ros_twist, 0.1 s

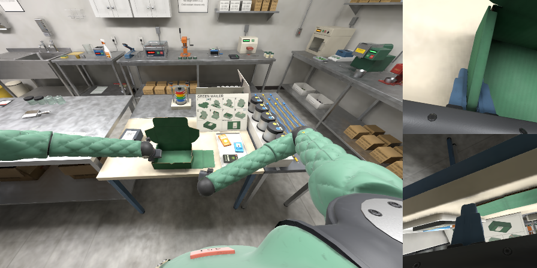R 546 -202 24, 67 -37 -64, 48 87 0, 0. L 752 115 25, 42 -12 -90, -24 -97 2, 9. Base. Camera 141 -23 769, 69 -20 -69, -27 -96 0

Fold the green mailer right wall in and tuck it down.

right_twist: {linear: {x: 0.025, y: -0.008, z: -0.013}, angular: {x: 0.00, y: 0.00, z: 0.00}}
right_gripper: {position: 0.000}
left_twist: {linear: {x: 0.007, y: 0.008, z: 0.000}, angular: {x: -0.32, y: 0.08, z: -0.04}}
left_gripper: {position: 0.007}
cmd_vel: {linear: {x: 0.000, y: 0.000}, angular: {z: 0.00}}
